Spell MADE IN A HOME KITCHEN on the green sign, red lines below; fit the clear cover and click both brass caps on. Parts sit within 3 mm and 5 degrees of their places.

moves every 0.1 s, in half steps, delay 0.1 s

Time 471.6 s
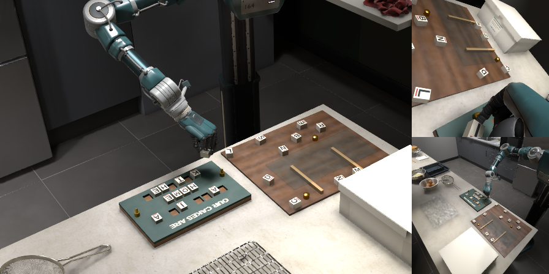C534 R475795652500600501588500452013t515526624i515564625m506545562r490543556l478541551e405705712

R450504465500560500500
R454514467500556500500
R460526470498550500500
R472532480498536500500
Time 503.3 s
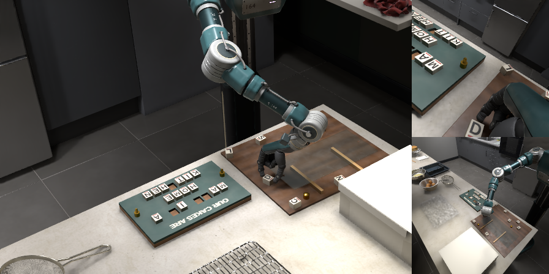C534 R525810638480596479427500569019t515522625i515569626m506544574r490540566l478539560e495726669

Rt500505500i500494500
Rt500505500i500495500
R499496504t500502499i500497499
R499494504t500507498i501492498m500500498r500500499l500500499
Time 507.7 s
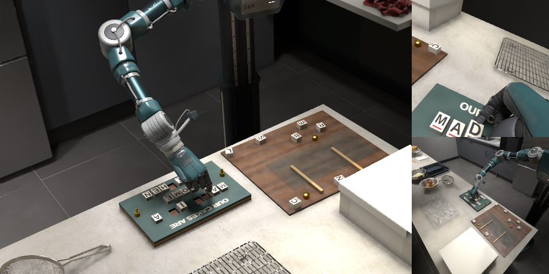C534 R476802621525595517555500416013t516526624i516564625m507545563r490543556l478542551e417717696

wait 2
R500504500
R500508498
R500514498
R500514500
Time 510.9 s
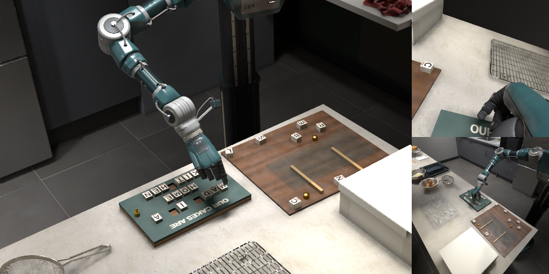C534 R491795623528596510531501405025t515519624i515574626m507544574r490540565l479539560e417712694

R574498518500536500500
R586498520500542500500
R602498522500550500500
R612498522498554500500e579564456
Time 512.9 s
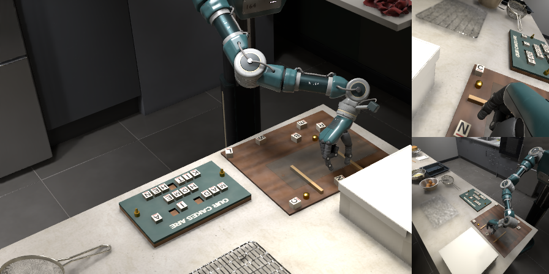C534 R575802637512596473409500458025t515519624i515574626m507544574r490540566l479539560e515742684

hold
hold
R501506494
R502514486e514488500
R505526480500502500500e524484503
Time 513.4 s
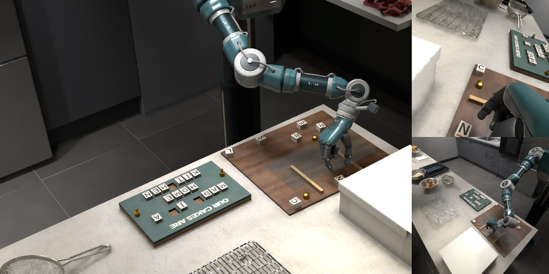C534 R575803636512596473409500458025t515519624i515574626m507544574r490540566l479539560e515742685

R503532480e527490508
R502532488e523498511
R501524496
R500512502
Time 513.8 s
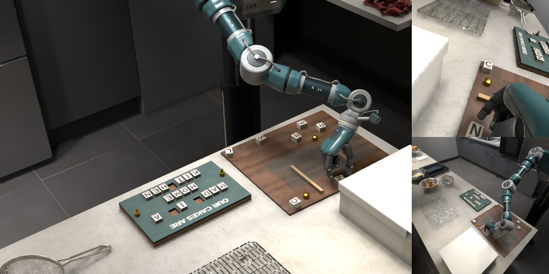C534 R576810633512596473409500459025t515519624i515574626m507544574r490540566l479539560e520740686

hold
hold
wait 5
R500500502t500505500i500494500
R500502502
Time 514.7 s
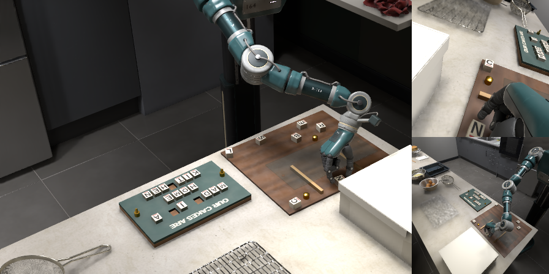C534 R576810633512596473409500459023t515520624i515573626m507544574r490540566l479539560e520741686

R500502502i500494500
Rt500504500i500494500
Ri501494500
Rt500504500i501494500
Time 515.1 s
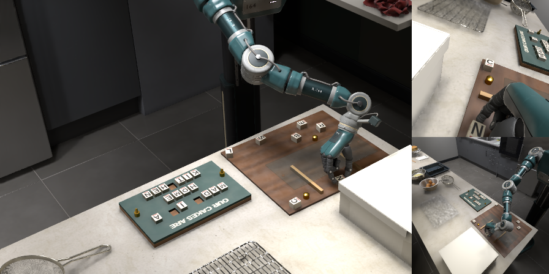C534 R576811632512596473409500459015t515525624i515567626m507544574r490540566l479539560e521741687

R499496504t500501500i500497499
R499490504t500507499i500493498m500500499r500500499l500500499
R498478502t501512497i502488496m500500497r500500497l501500497
R496464501t501514496i502488496
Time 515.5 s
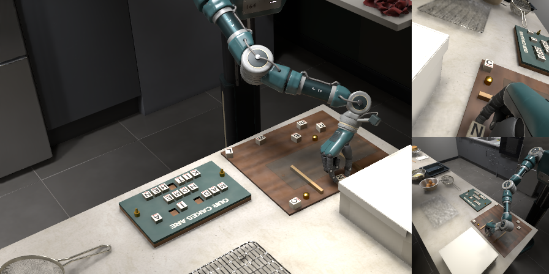C534 R576809633512596473409500459013t515526625i515564625m507544573r490540565l479539559e520741686

R488442500500496500500t501514496i502486496m500500497r500500497
R474428496500490500500m500500497r500500497l501500497e442476456
R441440488500476500500m500500497e401478444
R410464481500464500500t501513497m500500497r500500497e364486447
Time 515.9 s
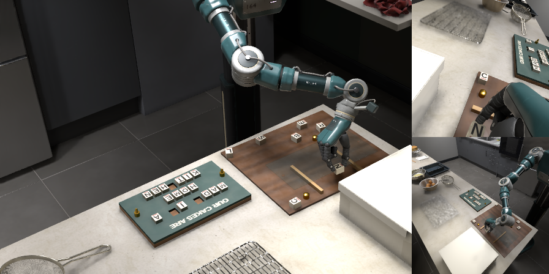C534 R571797631514595474413500451012t515526624i515564625m507544569r490540561l479539555e508737678

R388486478500458500500m500500497r500501497l500500498e344490458
R386492478500456500500e344484472
R390498481502456500500m500500497r500501498l500501498e350478487
R392498479502456500500e355472500
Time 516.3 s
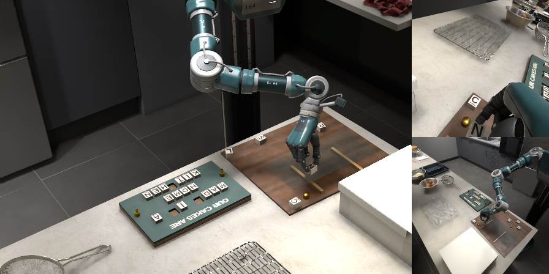C534 R548795627522595480431500427012t515526624i515563625m507544566r490541558l479539553e476734672

R392500479500456500500e359466511
R392500477500456500500m500501498r500501499l500501499e364462521
R392500477500456500500e372460533
R392498477500456500500e381456540
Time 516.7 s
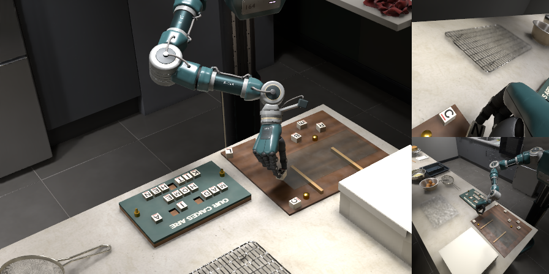C534 R526795622527596488457500410013t515526624i515563625m507545563r490541557l479541552e448727676

R392498479500456500500t501514497i502488497r499501499l500501499e391452545
R392498477498456500500e403450547
R392498477498456500500
R394498475500458500500
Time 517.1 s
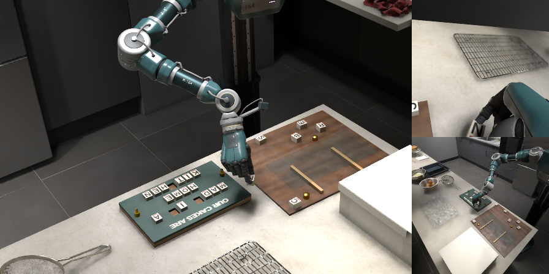C534 R504795617529596496487500401012t515528624i515564626m507545563r490542556l478542551e428717685

R400498478500460498500
R410498479500462498500
R424498483500468500500
R435496485498472500500
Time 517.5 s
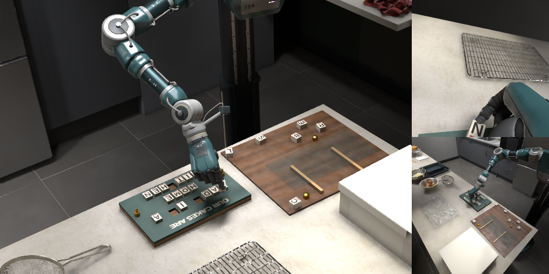C534 R484795613529595505513501401012t515528624i515564626m507545563r490542556l478542551e420709691

R447498489498478500500
R451498489498480502500
R451500491500480502500
R449500491500478502500
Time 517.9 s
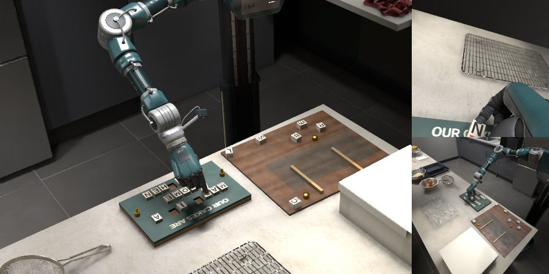C534 R473795610528596508528500404011t516528624i515564626m507545563r490542556l478542551e418707692

R439500489500474500500
R431502486500468500500e508532499
R427514486500468500500e520536489
R437524485498470500500
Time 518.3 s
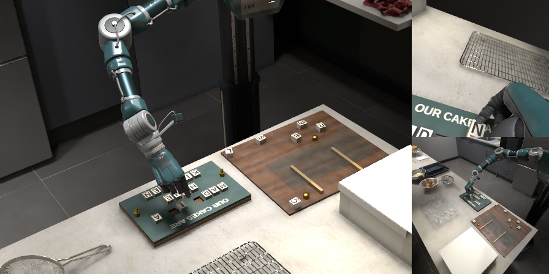C534 R459796607526596514546501411011t516528624i515564626m507545563r490542556l478542551e419713692

R457532492498480500500
R480528497498490500500
R495518503
R501506504500498502500
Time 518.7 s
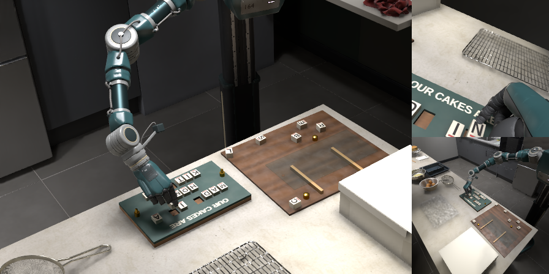C534 R453802606525595516554500416011t516529624i515563626m507545563r490542556l478542551e423719690

hold
hold
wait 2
R503496505
hold
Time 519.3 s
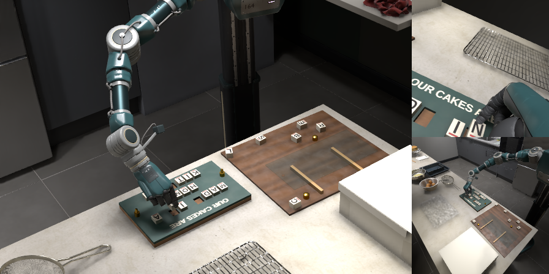C534 R453802606525596516555500416011t516529624i515563626m507545563r490542556l478542551e424719690

hold
hold
R502502502
R502508502500502500500
R502514502
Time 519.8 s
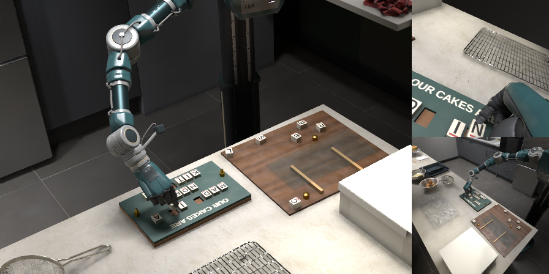C534 R453803606525596516555500416011t516529624i515563626m507545563r490542556l478542551e424719690

R502516502
R503514505
R501512504
R502512502
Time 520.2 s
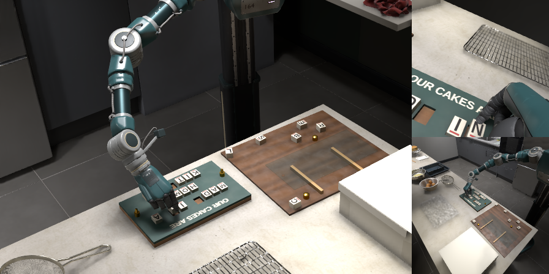C534 R453806606525596516554500416011t516529624i515563626m507545563r490542556l478542551e425721689

R502512502t502511497i502487496r500501500
R503512505
R501512504
hold
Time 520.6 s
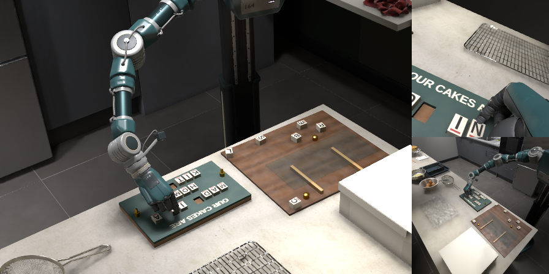C534 R453809606525596516554500416011t517528624i516563626m507545563r490543556l478542551e427724688

hold
hold
Rt500506498i501494498
Rt500501500i500499500
